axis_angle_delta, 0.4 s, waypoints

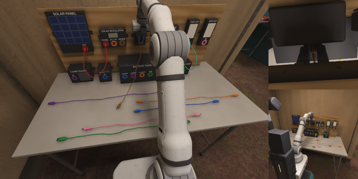R 728 -7 267, 27 0 -96, 0 -100 0, 13. Base. Head -8 44. Camera 0 139 550, 71 -10 -69, -14 -99 0

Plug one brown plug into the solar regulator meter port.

position: 1.6 0.0 -0.4; rotation: 0.00 -1.00 0.00 2.5; gripper: 0.0
